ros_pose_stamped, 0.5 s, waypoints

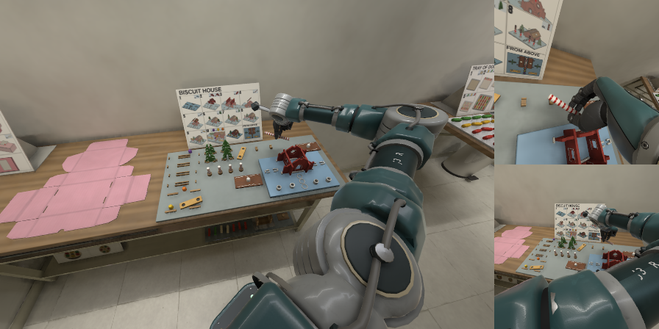R 458 -575 147, 1 0 -100, 41 -91 0, 8, tips 15 33 125, 24 56 126, 6 55 126, -10 41 58, -22 41 53. Base. Head -43 49. Camera 109 -60 631, 48 -45 -75, -68 -73 0
pose: {position: {x: 0.4579, y: -0.5754, z: 0.1473}, orientation: {x: 0.978, y: 0.210, z: 0.005, w: 0.001}}
gripper: {position: 0.0080}
thumb: {thumb_x: 0.0155, thumb_y: 0.0327, thumb_z: 0.1247}
index: {index_x: 0.0236, index_y: 0.0558, index_z: 0.1258}
middle: {middle_x: 0.0063, middle_y: 0.0555, middle_z: 0.1257}
ring: {ring_x: -0.0103, ring_y: 0.0414, ring_z: 0.0581}
little: {little_x: -0.0217, little_y: 0.0412, little_z: 0.0525}
base: {forward: 0.0000, left: 0.0000, turn_left: 0.000}
head: {pan: -0.750, tilt: 0.849}

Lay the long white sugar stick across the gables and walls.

pose: {position: {x: 0.3888, y: -0.5799, z: 0.1488}, orientation: {x: 0.997, y: -0.079, z: 0.003, w: -0.001}}
gripper: {position: 0.0000}
thumb: {thumb_x: 0.0160, thumb_y: 0.0401, thumb_z: 0.1229}
index: {index_x: 0.0228, index_y: 0.0522, index_z: 0.1247}
middle: {middle_x: 0.0066, middle_y: 0.0516, middle_z: 0.1244}
ring: {ring_x: -0.0105, ring_y: 0.0416, ring_z: 0.0580}
little: {little_x: -0.0212, little_y: 0.0404, little_z: 0.0530}
head: {pan: -0.748, tilt: 0.849}
